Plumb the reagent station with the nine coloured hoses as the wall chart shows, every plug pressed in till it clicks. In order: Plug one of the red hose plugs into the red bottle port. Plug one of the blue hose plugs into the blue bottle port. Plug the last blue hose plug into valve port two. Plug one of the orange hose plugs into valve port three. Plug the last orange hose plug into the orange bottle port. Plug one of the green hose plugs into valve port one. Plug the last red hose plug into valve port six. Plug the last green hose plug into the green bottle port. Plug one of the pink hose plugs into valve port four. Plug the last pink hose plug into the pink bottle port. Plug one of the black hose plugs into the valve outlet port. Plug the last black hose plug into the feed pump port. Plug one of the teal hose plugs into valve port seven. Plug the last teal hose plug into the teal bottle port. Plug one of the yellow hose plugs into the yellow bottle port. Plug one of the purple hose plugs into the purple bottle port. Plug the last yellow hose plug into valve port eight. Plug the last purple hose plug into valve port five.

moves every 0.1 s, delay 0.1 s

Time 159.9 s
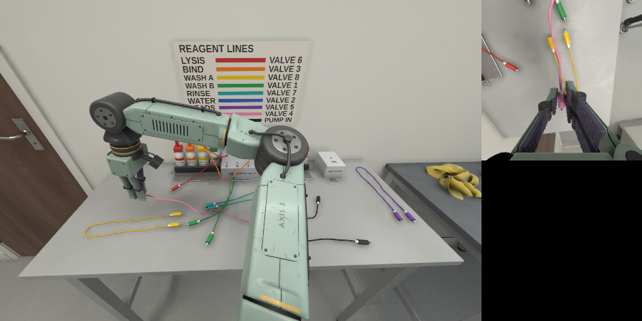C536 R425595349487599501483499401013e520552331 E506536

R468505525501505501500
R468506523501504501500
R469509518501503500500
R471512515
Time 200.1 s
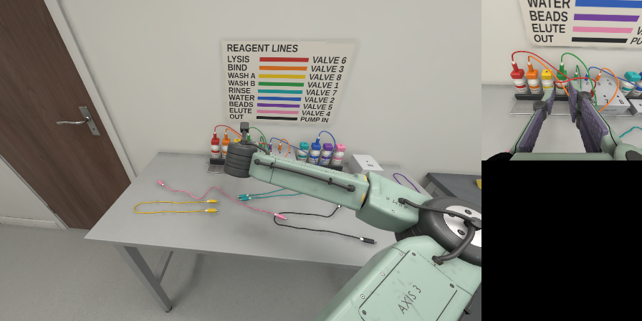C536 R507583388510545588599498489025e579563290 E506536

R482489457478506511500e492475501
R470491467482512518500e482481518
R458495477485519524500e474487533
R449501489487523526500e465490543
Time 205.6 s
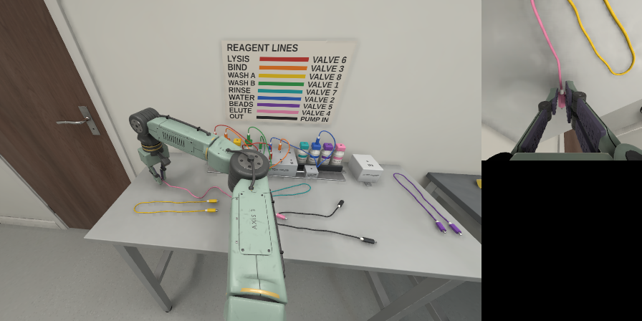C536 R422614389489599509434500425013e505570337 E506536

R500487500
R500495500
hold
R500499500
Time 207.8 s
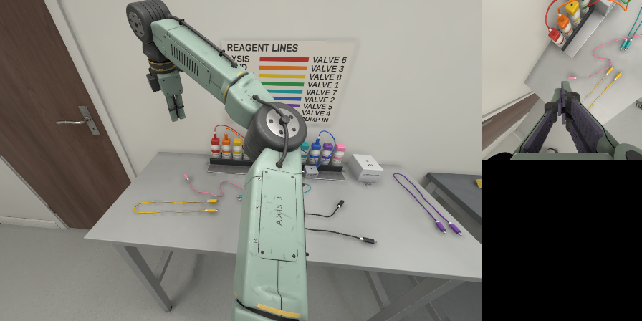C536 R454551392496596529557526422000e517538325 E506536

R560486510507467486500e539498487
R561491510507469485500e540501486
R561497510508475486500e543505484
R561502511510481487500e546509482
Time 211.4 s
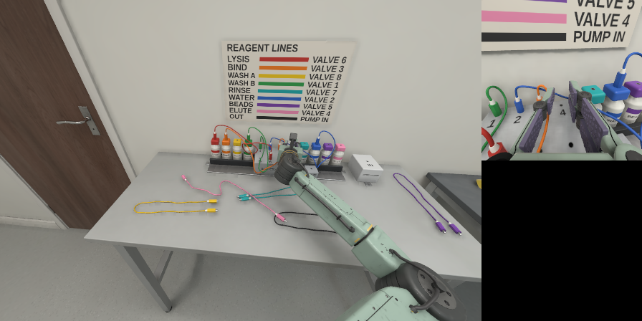C536 R555596416529517594595501470025e582600282 E506536

R492494463493500502500
R491490455487500504500
R490489450482500505500
R489487445479500506500
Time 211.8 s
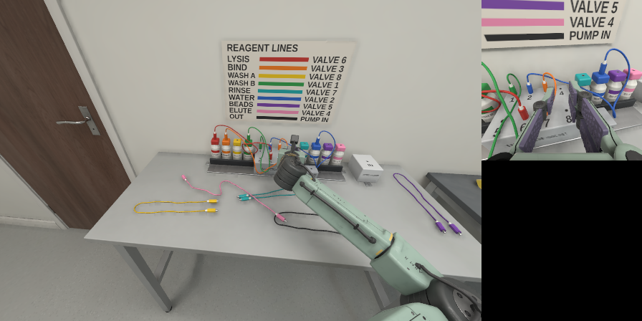C536 R551593399528530591595501470025e586595274 E506536

R489486443477500507500
R485485444478501509500
R479486448480504512520
R468489460484509518500
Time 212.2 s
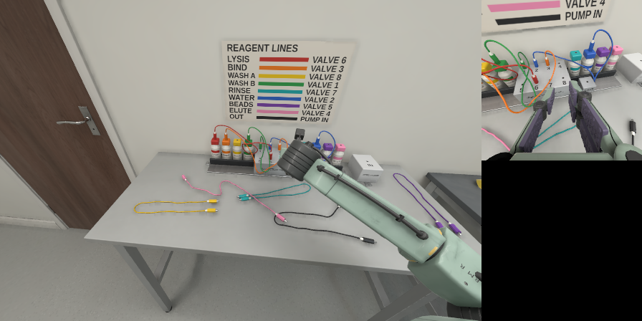C536 R545588376524558578595504469025e590579265 E506536

R457491473488515522500e491478530
R447494486492520525500e484481546
R440497495493524527500e477482556
R437502501494526527500e471484559
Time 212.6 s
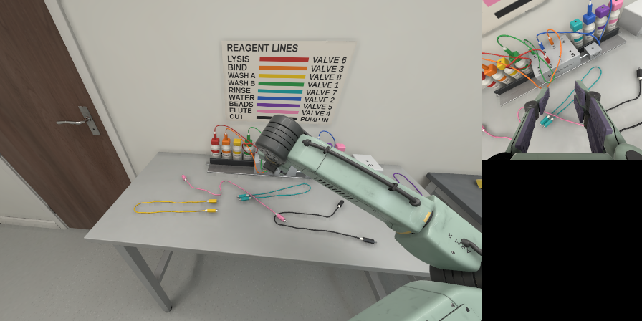C536 R527585367518574564580527446045e587570275 E506536

R438504505494527525500e468472550
R438506507493527524500e464474547
R439506509493528523500e462485547
R438509511492529522500e457496549
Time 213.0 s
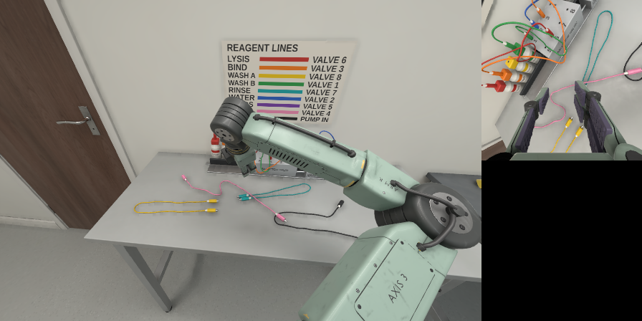C536 R501586369512585552540543419045e574561297 E506536

R440511513492530521500e455499545
R440512514492530520500e454503541
R441513516491531519500e453506537
R443516518491531517500e452509533
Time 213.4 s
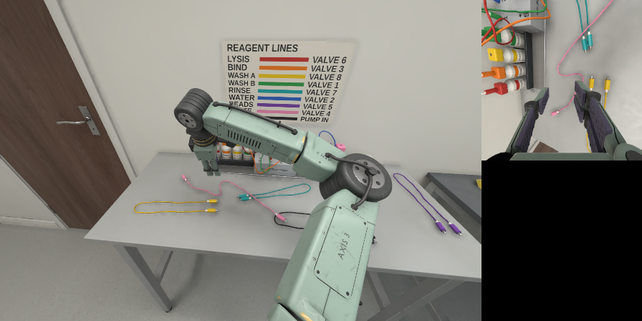C536 R476591375505593538490538408045e556560317 E506536

R445519520490532516500e451511529
R448522523490533515500e450513526
R453525526490532513500e453515521
R463526527490529511500
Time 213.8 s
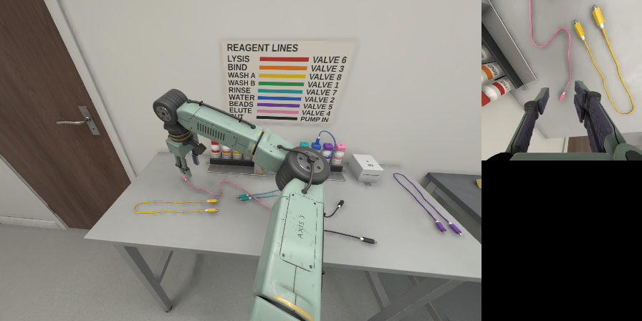C536 R454599384499597523443518420045e535564330 E506536

R471527527491525509500
R483522522494519507500
R492517516497512504500
R498509510499506502500
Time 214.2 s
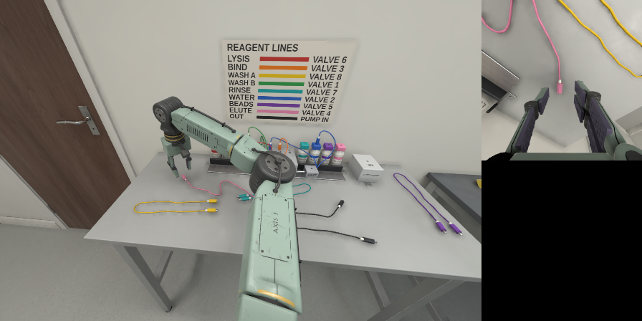C536 R444609394493599512419502442045e520570335 E506536

R499504505500502501500
R500501502
hold
hold
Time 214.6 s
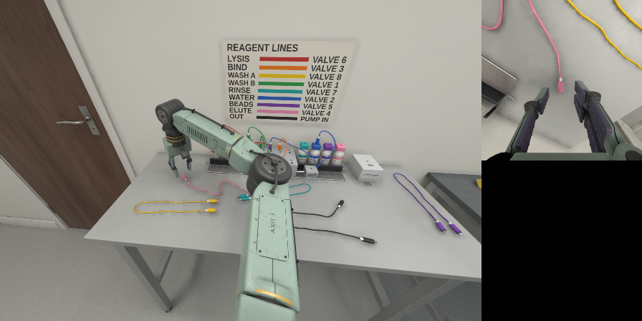C536 R443611396492599512417500444045e518572336 E506536

R501501501500500500478
R501504501
R502510500
R502516499
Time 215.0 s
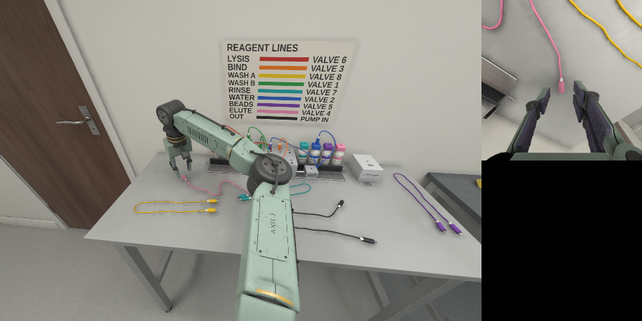C536 R443612396492599512417500444038e518572336 E506536

R502518500
R502518500e506507499
R501515500
R500512500
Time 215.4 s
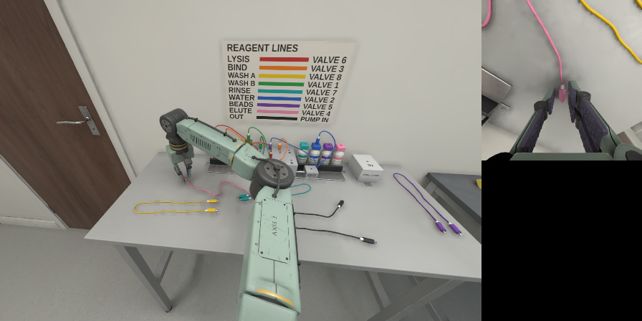C536 R444619396493599512417500444023e520576336 E506536

R499508500
hold
hold
R500500500500500501477
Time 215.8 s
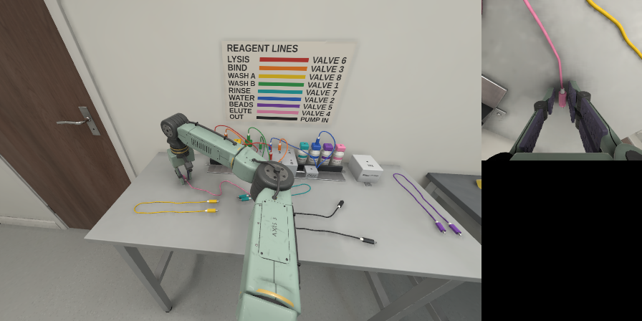C536 R444622396492599512417500444023e520578336 E506536

R500500500
hold
hold
hold
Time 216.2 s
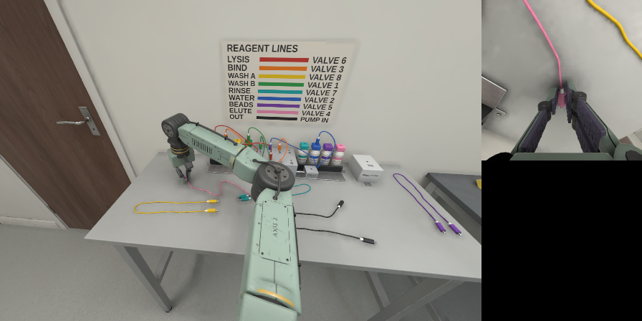C536 R444622396492599512417499444013e521578336 E506536

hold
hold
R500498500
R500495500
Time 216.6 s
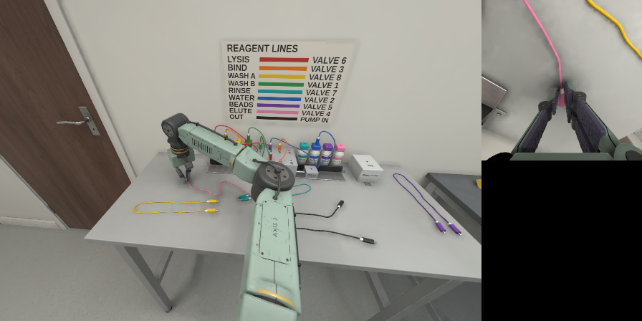C536 R444622396492599512417499444013e521578336 E506536

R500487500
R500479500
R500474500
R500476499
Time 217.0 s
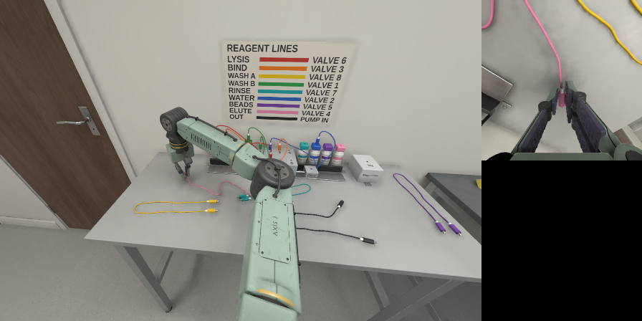C536 R444616396492599512417499444013e520576336 E506536

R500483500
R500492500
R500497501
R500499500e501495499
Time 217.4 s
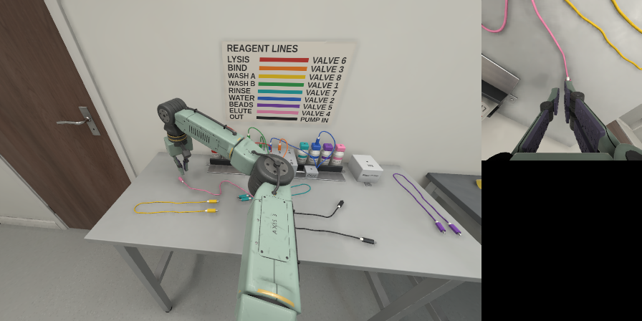C536 R444610396492599512417499444005e519573336 E506536

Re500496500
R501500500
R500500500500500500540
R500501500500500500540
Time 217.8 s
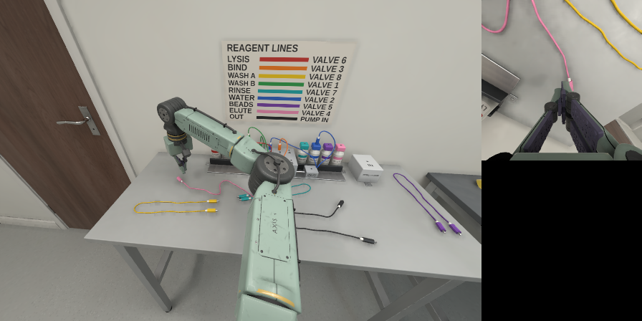C536 R444609396492599512417500444000e519571336 E506536

R500500500500500500540
R500500500500500500540
R500500500500500500536
hold
